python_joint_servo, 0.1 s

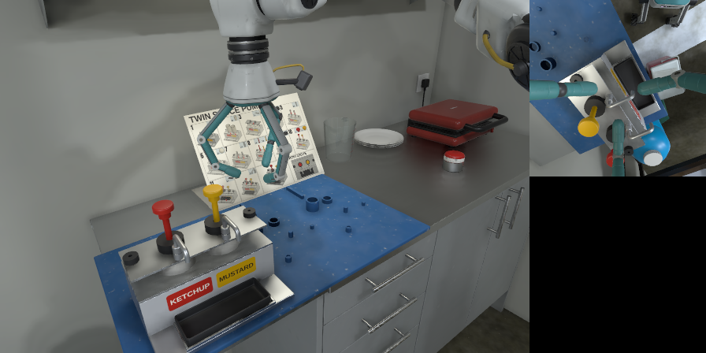R joints -25 114 31 136 108 -77 -7, 399 -323 259, 0 0 -100, 46 89 0, 52, tips 0 -33 170, 28 17 170, -28 17 171. Torso joints 498. Base. Camera 381 203 525, 1 -90 -43, -100 2 -6
arm.servo_j([-0.439, 1.987, 0.542, 2.369, 1.877, -1.352, -0.125])
arm.gripper.move(0.052)
arm.move_thumb(0.000, -0.033, 0.170)
arm.move_index(0.028, 0.017, 0.170)
arm.move_middle(-0.028, 0.017, 0.171)
torso.move(0.498)
base.move(0.000, 0.000, 0.000)

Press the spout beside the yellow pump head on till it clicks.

arm.servo_j([-0.435, 1.988, 0.543, 2.370, 1.887, -1.359, -0.126])
arm.gripper.move(0.051)
arm.move_thumb(0.000, -0.032, 0.170)
arm.move_index(0.028, 0.016, 0.170)
arm.move_middle(-0.028, 0.016, 0.170)
